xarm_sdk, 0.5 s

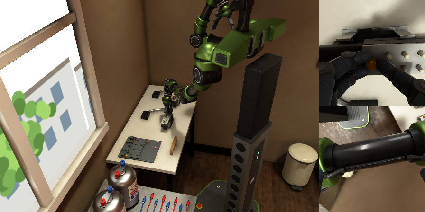R 275 -197 1626, 0 0 -100, 100 0 0, 126, tips 0 -75 146, 12 74 147, -12 74 147. L 578 25 954, 1 -2 -100, -36 93 -2, 8, tips 0 14 146, 12 -11 146, -12 -11 147. Base. Camera -663 1274 2261, 60 -56 -58, -71 -70 -5
right.set_servo_cartesian([275.0, -197.1, 1626.0, -179.8, 0.0, 90.0])
right.set_gripper_position(850)
right.move_thumb(0.0, -74.8, 145.6)
right.move_index(11.5, 73.6, 146.7)
right.move_middle(-11.5, 73.6, 146.7)
left.set_servo_cartesian([578.3, 24.8, 953.6, -178.8, 0.0, -159.1])
left.set_gripper_position(56)
left.move_thumb(0.0, 14.4, 145.8)
left.move_index(11.5, -11.1, 146.3)
left.move_middle(-11.5, -10.8, 147.3)
base.move(0.0, 0.0, 0.0)

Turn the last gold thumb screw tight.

right.set_servo_cartesian([275.6, -197.8, 1625.8, -179.8, 0.0, 90.0])
left.set_servo_cartesian([578.3, 23.9, 952.1, -178.4, 0.0, -188.3])
left.set_gripper_position(0)
left.move_thumb(0.0, 4.4, 141.3)
left.move_index(11.5, -1.8, 143.6)
left.move_middle(-11.5, 0.0, 143.6)
base.move(0.1, 0.1, 0.0)
